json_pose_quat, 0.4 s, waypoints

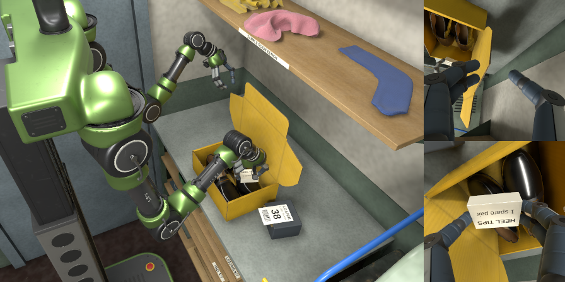R 558 -83 1023, 9 24 -97, -94 35 0, 65, tips 0 -39 145, 12 42 146, -12 42 146. L 659 294 1187, 21 -58 -79, 94 35 0, 42, tips 0 30 146, 12 -29 146, -12 -29 146. Base. Camera 17 -794 1975, 35 66 -67, 90 -45 2
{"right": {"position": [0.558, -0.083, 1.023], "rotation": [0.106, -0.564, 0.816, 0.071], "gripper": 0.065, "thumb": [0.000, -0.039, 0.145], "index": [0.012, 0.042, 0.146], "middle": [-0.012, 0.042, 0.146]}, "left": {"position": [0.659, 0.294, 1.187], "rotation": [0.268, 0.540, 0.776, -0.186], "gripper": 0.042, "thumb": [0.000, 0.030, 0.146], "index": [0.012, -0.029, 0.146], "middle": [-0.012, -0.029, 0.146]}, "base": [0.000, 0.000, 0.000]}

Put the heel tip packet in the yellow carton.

{"right": {"position": [0.548, -0.056, 1.014], "rotation": [0.101, -0.604, 0.787, 0.077], "gripper": 0.050, "thumb": [0.000, -0.031, 0.144], "index": [0.012, 0.035, 0.146], "middle": [-0.012, 0.035, 0.146]}, "left": {"thumb": [0.000, 0.030, 0.145]}}
